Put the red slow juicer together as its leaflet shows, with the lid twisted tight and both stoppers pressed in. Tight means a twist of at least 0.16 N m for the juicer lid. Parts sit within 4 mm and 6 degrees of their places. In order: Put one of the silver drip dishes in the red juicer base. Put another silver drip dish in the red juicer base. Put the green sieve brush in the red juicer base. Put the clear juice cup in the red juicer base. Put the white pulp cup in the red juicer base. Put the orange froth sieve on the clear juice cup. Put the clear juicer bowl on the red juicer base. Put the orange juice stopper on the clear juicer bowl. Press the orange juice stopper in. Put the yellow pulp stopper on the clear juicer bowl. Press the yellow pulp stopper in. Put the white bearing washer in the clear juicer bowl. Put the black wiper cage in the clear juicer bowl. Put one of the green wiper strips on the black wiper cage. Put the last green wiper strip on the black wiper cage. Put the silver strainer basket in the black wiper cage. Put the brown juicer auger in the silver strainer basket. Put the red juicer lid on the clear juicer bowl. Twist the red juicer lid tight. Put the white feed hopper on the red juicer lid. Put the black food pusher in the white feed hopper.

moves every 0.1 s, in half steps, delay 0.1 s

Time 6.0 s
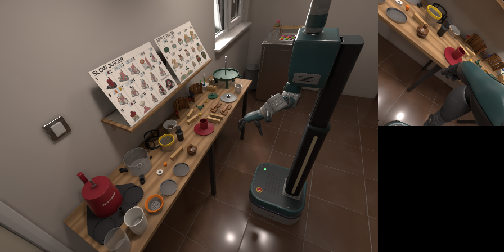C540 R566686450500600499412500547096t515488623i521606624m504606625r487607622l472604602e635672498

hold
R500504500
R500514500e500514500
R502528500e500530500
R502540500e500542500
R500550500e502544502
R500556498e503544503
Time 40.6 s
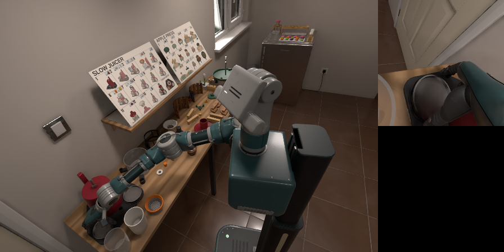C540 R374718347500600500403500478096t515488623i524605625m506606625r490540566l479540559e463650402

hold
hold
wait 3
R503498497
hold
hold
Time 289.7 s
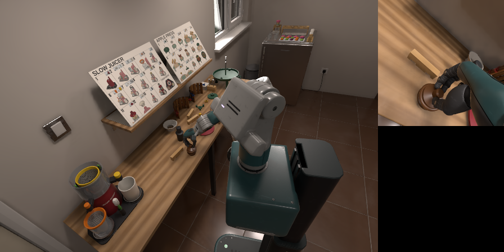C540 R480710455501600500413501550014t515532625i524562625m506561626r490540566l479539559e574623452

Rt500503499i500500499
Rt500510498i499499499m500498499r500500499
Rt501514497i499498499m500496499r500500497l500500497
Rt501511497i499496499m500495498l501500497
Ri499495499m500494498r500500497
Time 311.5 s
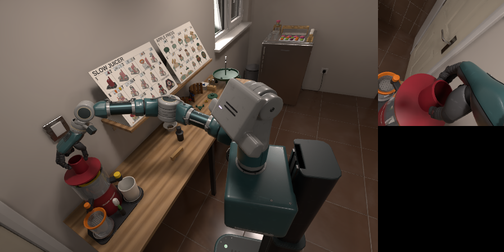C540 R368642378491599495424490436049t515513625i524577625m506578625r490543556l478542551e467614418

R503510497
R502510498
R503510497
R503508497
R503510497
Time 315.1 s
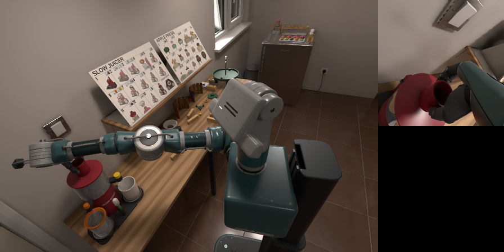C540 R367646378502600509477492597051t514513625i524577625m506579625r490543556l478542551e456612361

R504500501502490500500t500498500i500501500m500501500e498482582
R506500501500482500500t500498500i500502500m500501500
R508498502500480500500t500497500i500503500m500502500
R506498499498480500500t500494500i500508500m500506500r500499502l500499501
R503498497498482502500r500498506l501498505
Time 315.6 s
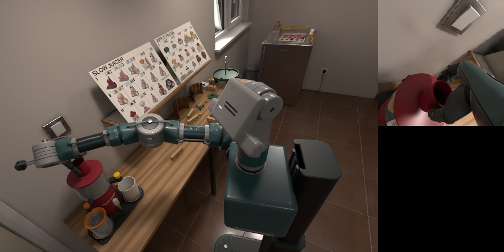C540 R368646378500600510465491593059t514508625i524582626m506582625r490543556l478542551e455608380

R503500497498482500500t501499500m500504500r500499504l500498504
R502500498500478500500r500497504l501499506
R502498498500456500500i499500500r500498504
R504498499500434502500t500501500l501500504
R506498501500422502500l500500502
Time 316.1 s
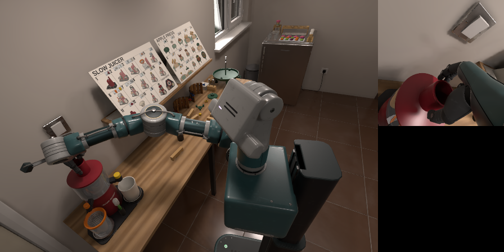C540 R368647378497600509437491577065t515507625i524586625m506586625r490539564l479539558e458606396

R504498499498418502500r500501502
R503498497498418500500
R503498497500422500500t500502500i500497500m500497500e530516568
R502500498500450502500t500504500i500495500m500495500
R502500498500480502500m500495500
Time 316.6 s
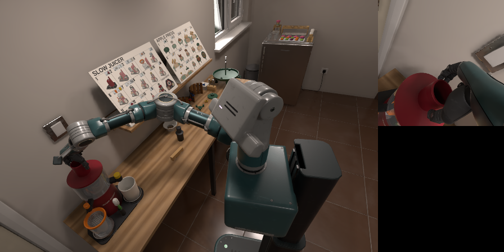C540 R368646378492600505403491524060t515508625i523583625m506583625r490540566l479539559e466608416

Rt500504500i500495500m500495500
Rt500504500i500495500m500495500
R500498498t500504500i500495500m500495500
Rt500500499i500499500m500499500
Rt500508499i500497499m500497499r500500499l500500499
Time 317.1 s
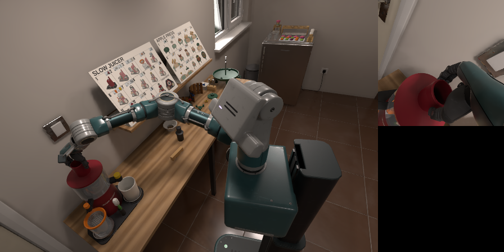C540 R368646378492600504403491523052t515511624i524579626m506578625r490540566l479539559e466609416

Rt501516498i500493499m500494498r500500497l500500497
Rt501521497i499491499m500491498l501500497
Ri499491499r500500497
Rt501521497i499489499m500489498r500500497l501501498
Rl500500498
Rr500500497l500500498
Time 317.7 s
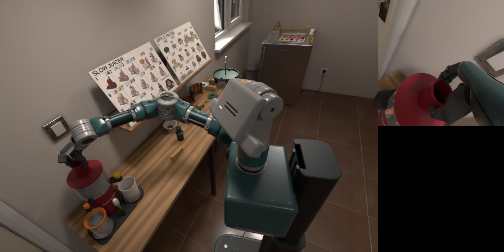C540 R368646378492600504403491523049t515513624i524578625m506577625r490540561l479540555e466609416

Rl500500498
R503498497500502500500r500501497l500501498
R503498497500514500500
R501500496500526500500l500501498
R501500496500534500500r499501499
R503500497500536500500
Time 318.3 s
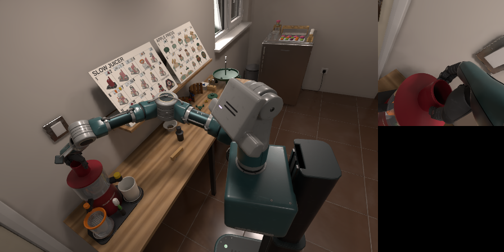C540 R368646378493600505407491535049t514513624i524577626m507577625r490541557l478541552e464608413

R503500497500536498500t503522496r500501499l500501499
R500500498500536498500
R501500496500536500500
R503500497500536500500e483494455
R501500496500536500500t504522497r499501499
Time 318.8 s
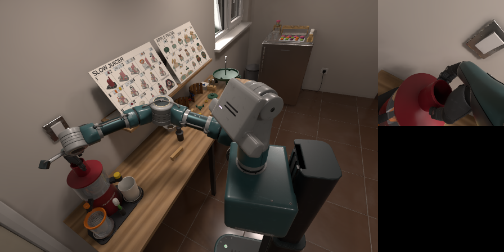C540 R368647378495600507422492562049t514513624i524577626m507577625r490542556l478542551e461607403

R500500498500536498500
R500500498500536498500
R500500498500536500500
R501500496502534500500
R502500498500530500500
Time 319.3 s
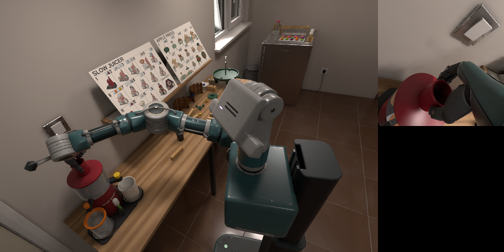C540 R368647378498600508445492583049t514513624i524577626m507577625r489543555l478542551e457607391

R502500498500528500500
R502500498500526500500
R500500498500528498500
R502500498500526498500t507522496
R502500498500522500500
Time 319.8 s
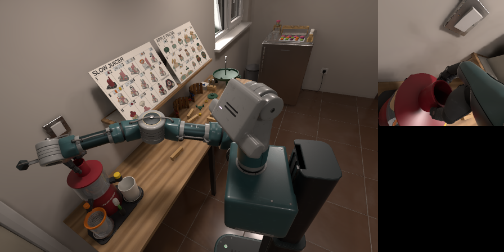C540 R368647378501600508467493594049t512513624i524576626m507577625r489543555l478542551e455609376

R502500498500514500500
R504500499502510500500t509522496m499490497
R507500497502508500500
R506500499500506502500t510522496i498491498
hold
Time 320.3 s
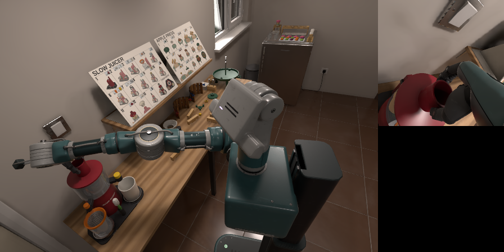C540 R367647378502600509477492597049t512513624i524576625m506577625r489543555l478542551e455611364

R508500500
R508500500500502500500
R506500499t510522497
hold
hold
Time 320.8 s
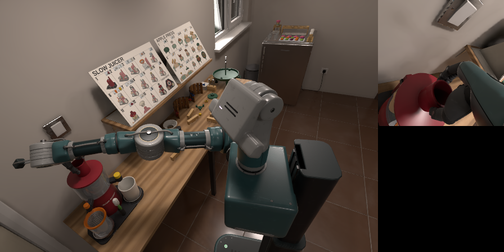C540 R368647378501600508478492597049t514513624i523577625m506577625r489543555l478542551e455612365

R506498499t507517498i499493499m499493498
Rt502506500i500498500m500498500
Rt500499500i500501500m500501500
Ri500501500m500501500
Rt501499500i500502500m500502500
R509496498t501498500i500502500m500502500
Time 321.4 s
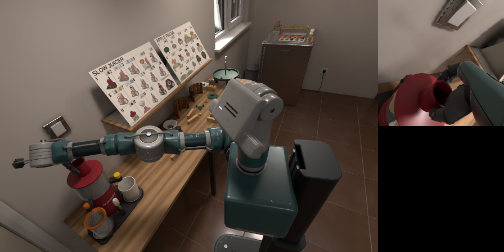C540 R367646378501600508478492597053t513510624i524579625m506579625r489543555l478542551e455611364

Rt501495500i500506500m500506500r500499501l500499501
Rt501496500i500507500m500507500r500499502l501497503
Rt501498500r500500505l501497504
Rt501500500r500499504l501499505
Rr500499507l500500504
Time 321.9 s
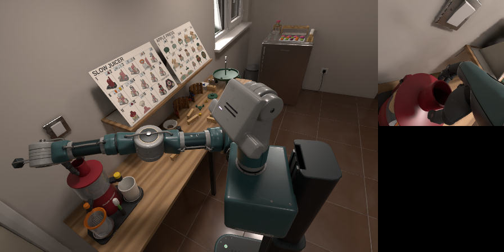C540 R368646378501600508478492597065t514507624i524586625m506586625r490542560l478539555e455611365

hold
R504496501500494500500r500499504l500500502
R504486499500484500500r500500502l501500502
R506478501500474500500
R508474502500472502500t500502500i500498500m500498500l501500501
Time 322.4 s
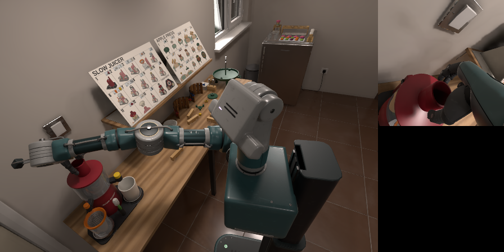C540 R368644378501600509469492595065t515507624i524586625m506586625r490540566l479539559e455608376

R508460502502472500500t500506500i500494500m500495500e513468554
R510446500502472500500t500507500i500493500m500494500
R531464519506484501500t500511500i500490500m500490500
R559506548508500502500t500511500i500488500m500488500
R572546573510510502500t500510500i500488500m500488500
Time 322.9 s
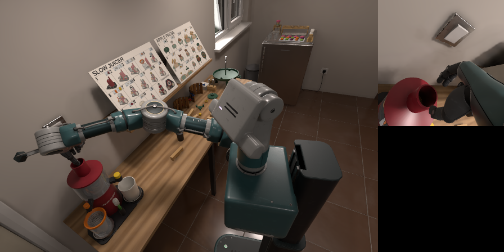C540 R373637383498599513454488588041t515518624i524574625m506575625r490541566l479539559e460601395

R570572581510512502500t500509500i500495500m500495500
R563586578510512502500t500503500i500497500m500496500e529532589
R557592574512512503500t500503500e529534574
R555590574512512503500t500502499i500497499e528536566
R557592576512512503500t500500499i500499500e531544564
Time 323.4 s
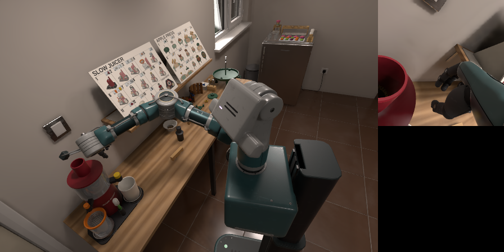C540 R389658404497597522463478590025t515526624i524566625m506567625r490541566l479539559e468609419

R556588580510512502500t500503499i500499500m500498499e532542558
R554588582510514502500t501510498i499496499m500495498r500500497l500500498e533542553
R553578586512514503500t502517496i499492498m500492497e534540549
R555570592512514501500t500496501i500502500m500502501r500499500l501500500e539532548
R558558599512514501500t499491502i501505501r500500502l500500502e541528546
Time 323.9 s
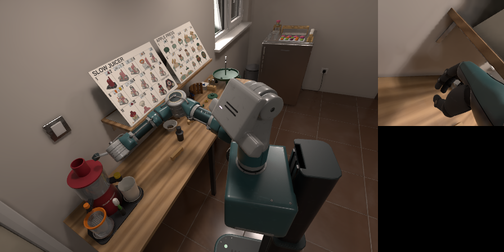C540 R403679426497595532474469591009t516537622i523561624m506561623r490540564l479539558e477618433

R559552603510514500500t499490503e545522545
R558546605512516501500l500500501
R560544606512516501500
R558540607512516501500
R556538609512514501500e544516530
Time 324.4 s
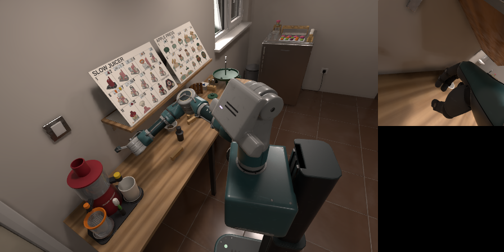C540 R417691454502591541487460591024t515527625i524566625m506566625r490540566l479539559e490624444

R553538610510516500500e539514527
R551534612510516502500e536516522
R550536614510516502500e533522518
R550534614510516502500e526522514
R549536609510516502500
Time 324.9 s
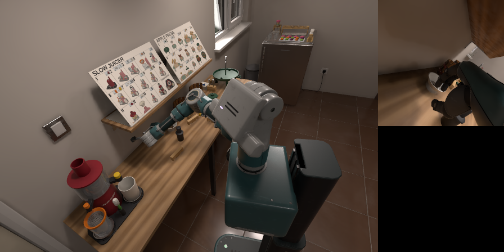C540 R430701484507588548500452588024t515527625i524566625m506566625r490540566l479539559e499628450

R545540600510516502500
R535538584510514502500
R525536561508510502500
R514530538506506501500
R509526523504504501500
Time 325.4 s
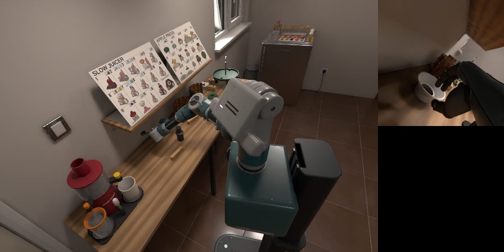C540 R438711504512584552510447584024t515527625i524566625m506566625r490540566l479539559e500636449

R504516511
R502506502
hold
hold
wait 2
R501510504503504503500
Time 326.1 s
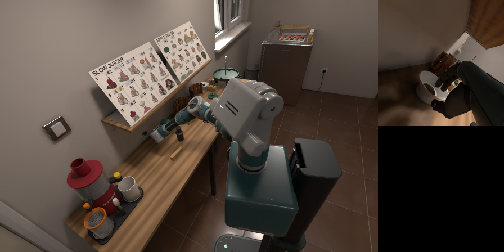C540 R439713506512584553510446584024t515527625i524566625m506566625r490540566l479539559e499638449

R500520510505506505500
R502524511e475522484
R502516509502502502500
R504510509
R505510505
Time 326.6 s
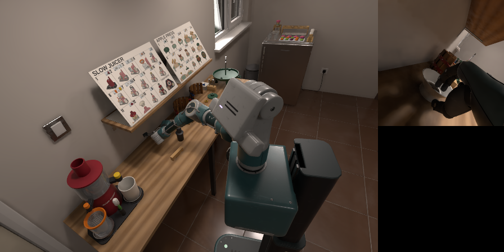C540 R438718509511583554514445582024t515527625i524566625m506566625r490540566l479539559e495642446

R503506503
hold
hold
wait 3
R501496496
hold
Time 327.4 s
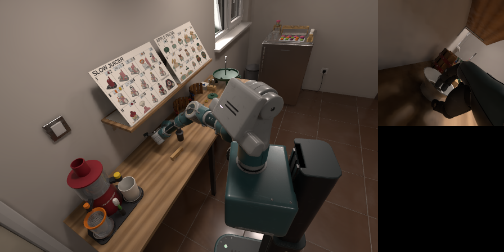C540 R439719510511583554514445582024t515527625i524566625m506566625r490540566l479539559e495643446

hold
hold
R502498502
Rt500504500i500499501m500498500
R502498502t500506500i500497501m500495500
Rt500506500i500495500
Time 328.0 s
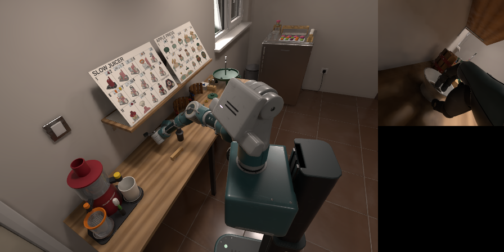C540 R438719510511583554514445582019t515530625i524566626m506564625r490540566l479539559e495643446

Rt500505500i500493500m500495500
Rt500505500i500494500m500495500
Rt500505500i500494500m500495500
Rt500505500i500493500m500495500
Rt500505500i500493500m500495500
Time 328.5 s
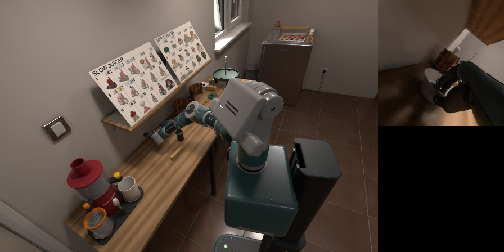C540 R438719510511583554514445582003t515538625i524556626m506556625r490540566l479539559e495643446

Rt500505499m500495500
Rt500506498i499495498m500499499
Rt501515494i497492496m500495497r500500498l500500498
Rt502524490i496488495m499492495r500500497l501500497
Rt503525489i497487495m499490494r500500497
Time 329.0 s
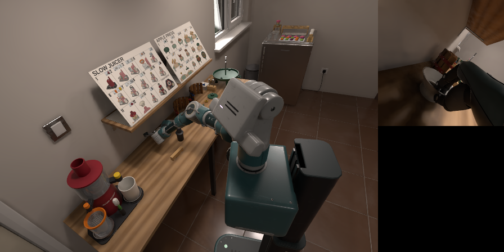C540 R438719511511583554514445582000t515540624i524553626m506554625r490540564l479539558e495643446

R503496497504500499500m499489494r500500497l501501497
R501488494515500497500i497487494r500500497
R501478494528500494500r500500497l500500498
R500468492534500493500i495489495r500500497l500500498e489524485
R498460489532498495500
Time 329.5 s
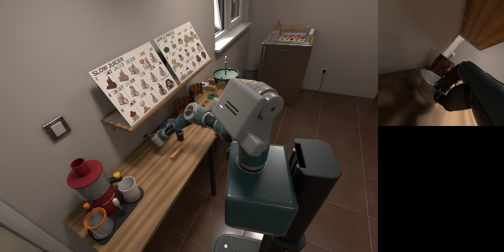C540 R438715510514573567512432572000t514541624i524552625m506554625r490540560l479540554e493645444

R495448474519490498500t504524489r500501497l500501498
R490434455508484500500
R480434426502480500500
R470442403500476500500t504523490i498487494r500501499l500501499e511458515
R463450389500476498500e497460503
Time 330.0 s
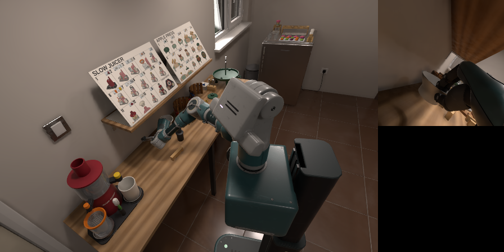C540 R434701497504567574502426567000t514541624i523553626m506554625r490541557l478541552e498636448

R464452387502476498500
R462456387502478500500r499501499
R461456389500478500500e478480489
R462456387500478500500e474478486
R462456387502476500500e471478483
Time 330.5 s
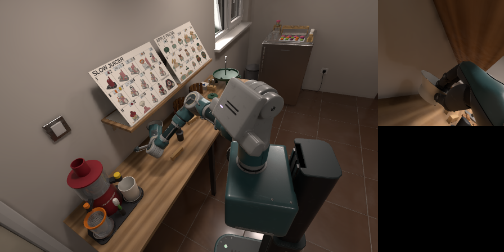C540 R424689469489566574489425565000t515541624i524553626m506554625r489542556l478542551e494629447

R462456387502476500500e469482481
R461456389502478500500e462482475
R461454391502478502500e461478471
R461454391502478502500e460482469
R463450391502478500500e460478467
